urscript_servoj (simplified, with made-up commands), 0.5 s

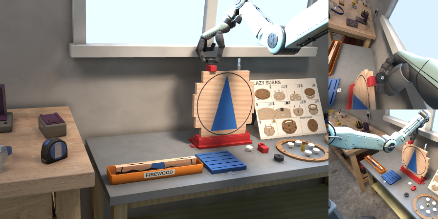R joints 23 53 61 32 -98 -49, 767 -161 389, -10 4 -99, 79 61 -5, 37, tips 20 28 149, 31 84 150, 8 83 150, -13 48 80. Torso joints 733. Base. Camera -282 992 638, 72 -62 -31, -64 -77 6
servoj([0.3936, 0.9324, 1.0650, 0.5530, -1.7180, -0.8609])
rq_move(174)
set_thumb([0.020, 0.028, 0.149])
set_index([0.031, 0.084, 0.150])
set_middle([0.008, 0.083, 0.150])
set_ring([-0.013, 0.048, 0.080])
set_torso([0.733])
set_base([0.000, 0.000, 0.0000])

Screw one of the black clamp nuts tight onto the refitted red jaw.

servoj([0.3917, 0.9249, 1.0814, 0.5435, -1.7144, -0.8365])
rq_move(210)
set_thumb([0.020, 0.042, 0.145])
set_index([0.030, 0.076, 0.148])
set_middle([0.008, 0.076, 0.147])
set_ring([-0.013, 0.048, 0.076])
set_base([0.000, 0.000, -0.0006])
